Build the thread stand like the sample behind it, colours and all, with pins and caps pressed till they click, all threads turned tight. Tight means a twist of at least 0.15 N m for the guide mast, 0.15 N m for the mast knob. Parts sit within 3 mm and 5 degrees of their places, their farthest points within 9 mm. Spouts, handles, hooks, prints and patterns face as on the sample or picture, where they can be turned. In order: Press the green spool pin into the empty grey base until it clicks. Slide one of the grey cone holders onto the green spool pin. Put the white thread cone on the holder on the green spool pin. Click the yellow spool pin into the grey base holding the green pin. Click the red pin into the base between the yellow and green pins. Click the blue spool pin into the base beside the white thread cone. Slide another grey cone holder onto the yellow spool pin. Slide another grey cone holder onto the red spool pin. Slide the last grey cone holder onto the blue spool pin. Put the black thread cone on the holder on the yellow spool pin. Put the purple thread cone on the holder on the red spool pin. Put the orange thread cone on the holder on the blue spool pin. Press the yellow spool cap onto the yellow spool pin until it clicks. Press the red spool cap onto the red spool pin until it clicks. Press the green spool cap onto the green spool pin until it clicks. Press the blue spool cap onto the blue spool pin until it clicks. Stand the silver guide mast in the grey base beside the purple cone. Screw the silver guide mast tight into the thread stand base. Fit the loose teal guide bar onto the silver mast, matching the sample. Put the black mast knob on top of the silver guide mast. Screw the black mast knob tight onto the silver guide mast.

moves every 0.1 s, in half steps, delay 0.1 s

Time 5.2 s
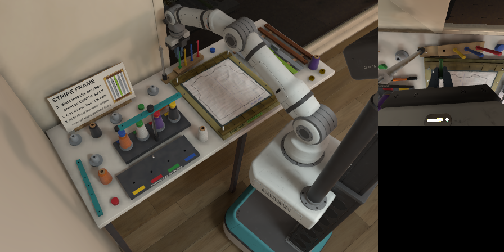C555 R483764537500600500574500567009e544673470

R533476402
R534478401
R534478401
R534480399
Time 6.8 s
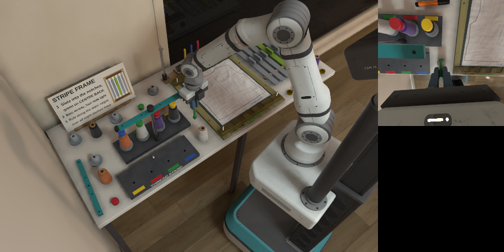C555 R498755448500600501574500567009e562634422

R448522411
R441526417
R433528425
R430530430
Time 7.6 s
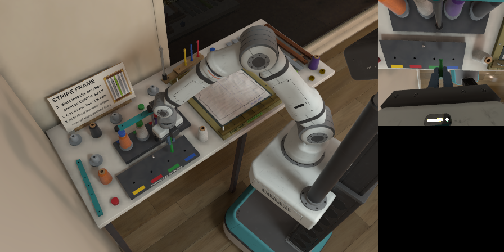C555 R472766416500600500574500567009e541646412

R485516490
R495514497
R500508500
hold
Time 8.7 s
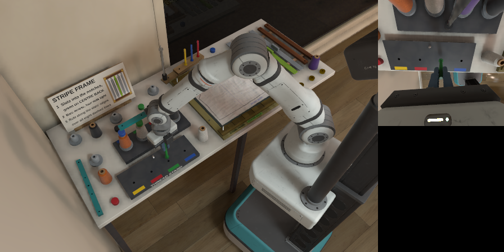C555 R469770414500600500574500567009e538649411

R503506495
R505508495
R503510497
R501510498
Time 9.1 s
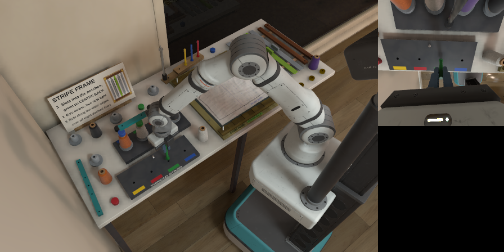C555 R470772413500600500574500567009e537649410

R502510499
R500510500
R500510500
R500512500
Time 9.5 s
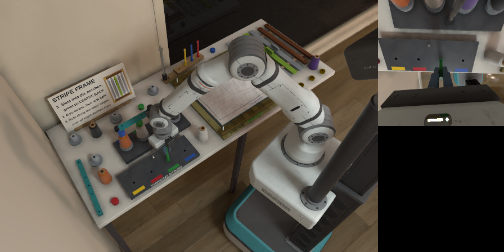C555 R470774413500600500574500567009e536650410

R501514502
R501514502
R500518500
R500522500
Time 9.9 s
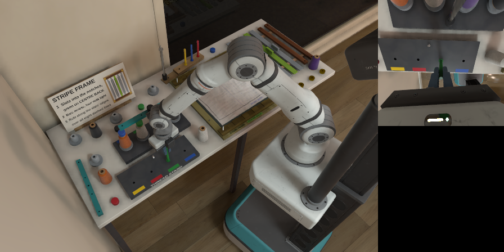C555 R470775413500600499574501567009e535651411

R500522500
R501522502
R501528502
R498502501
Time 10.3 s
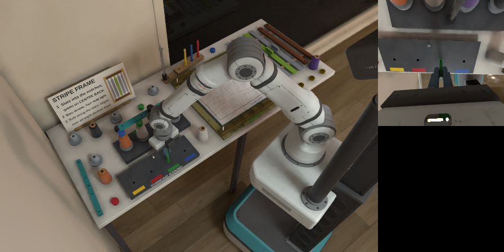C555 R470776413500600499574501567009e535651411

hold
R500502500
hold
hold
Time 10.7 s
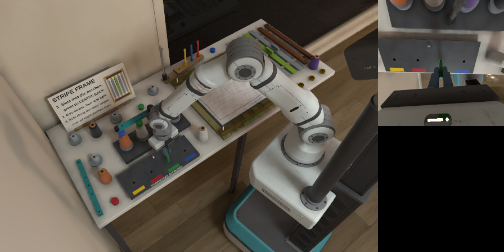C555 R470776413500600500574500567009e535651410

hold
R502506501
R502510501
R502512499
R500512500
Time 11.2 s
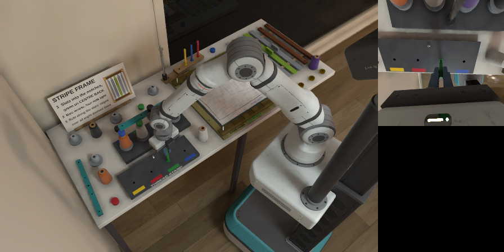C555 R470776413499600500574501567009e535651410

hold
hold
R500508500
R500504500500500500510
R502504499500500500506
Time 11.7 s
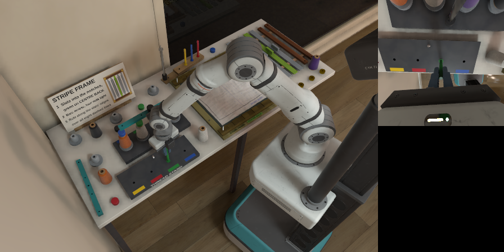C555 R470776413500600500574500567009e535651410

hold
R500500500
R501496502500500500506
R501486502
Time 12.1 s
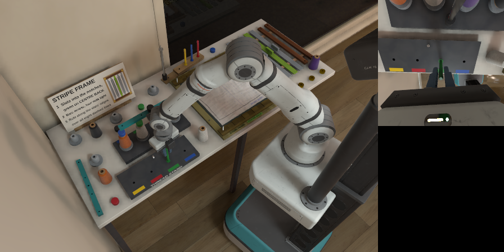C555 R470777413500600500574500567015e535651410

R500472500
R499448498
R501426502502500499539
R506414513
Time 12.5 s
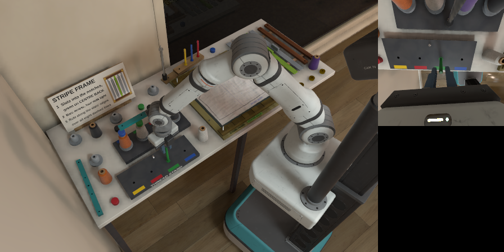C555 R470766413500600500574500567029e541646410

R511410526
R515414548
R518420565
R518430578
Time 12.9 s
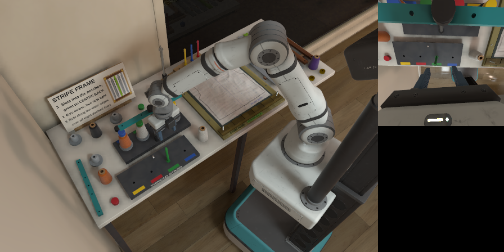C555 R473749421500600500574500567054e549640412

R514438585
R505450592
R497462599
R487478601
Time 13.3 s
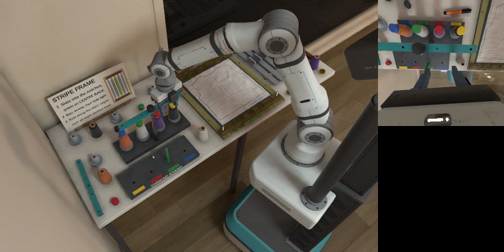C555 R475736440500600500574500567054e556637419

R477492602500498500500
R470512600
R465530597
R463546589
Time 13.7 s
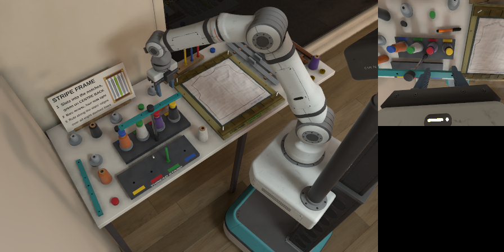C555 R469737465500600500573500568054e548644431

R463556583
R462562579
R463568575
R464572570
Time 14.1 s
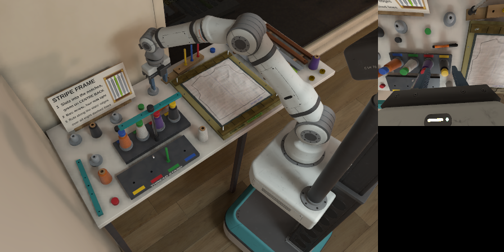C555 R462749481500600500573500568054e540654440

R464574570
R466574570
R468576571
R468574571
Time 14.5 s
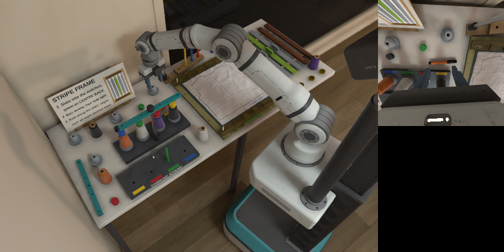C555 R453767498500600500573500568054e528676453

R470572571
R477566565
R483556557
R487542541
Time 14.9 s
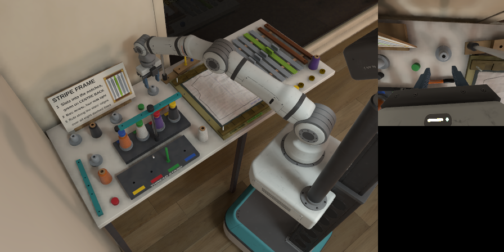C555 R449780511500600500573500568054e523693460

R492530525
R497522511
R499518504
R498510501
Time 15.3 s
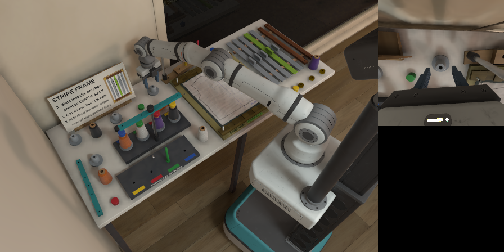C555 R447787516500600500573500568054e522707464

hold
hold
hold
R501506498
R501514498
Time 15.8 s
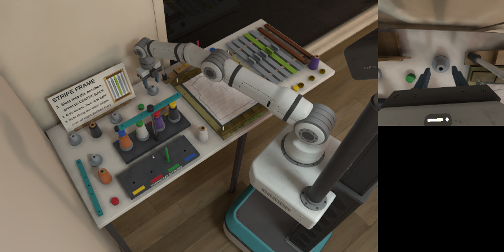C555 R447788516500600500573500568054e522708464

R501522496
R501526496
R501520498
R500512500
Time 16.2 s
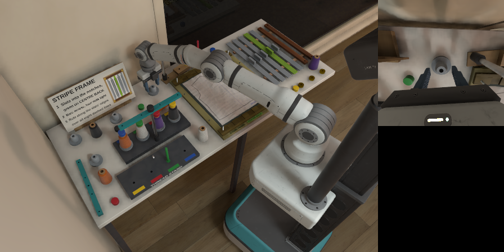C555 R447793515500600500573500568054e521710464

R500506500
hold
R502500499500500500460
R502498499500500500460
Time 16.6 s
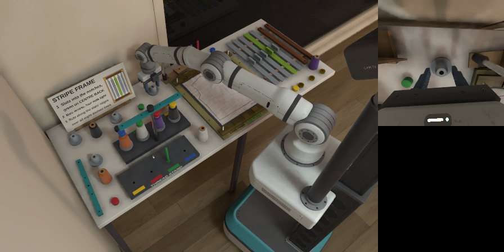C555 R447794515500600500573500568054e521710464

R500498500500500500460
R500500500500500500460
R500500500500500500461
hold
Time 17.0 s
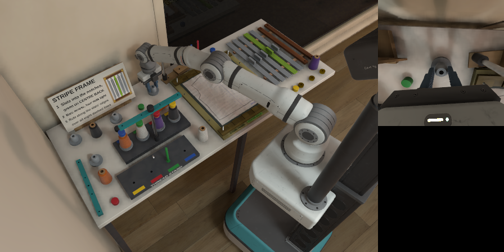C555 R447794515500600500573500568030e521710464

R500498500
R502488499
R501472498
R504448486
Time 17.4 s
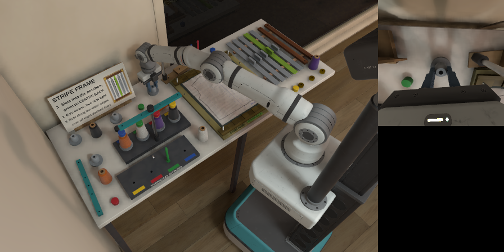C555 R447792515500600500573500568029e521708464

R508430471
R512416455
R518414445
R522416440
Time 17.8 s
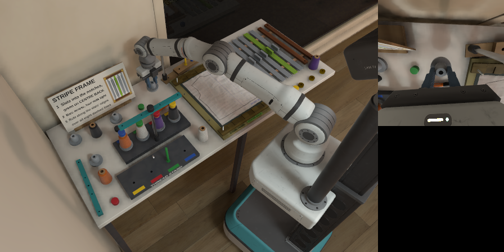C555 R449779510500600501573500568029e523693460

R526418437
R528420436
R530420436
R532422435
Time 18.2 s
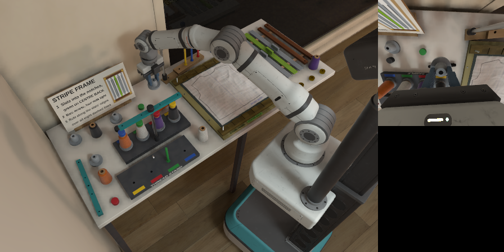C555 R454761496499600501573500568029e530671451

R533424434
R533426433
R534428430
R536432428
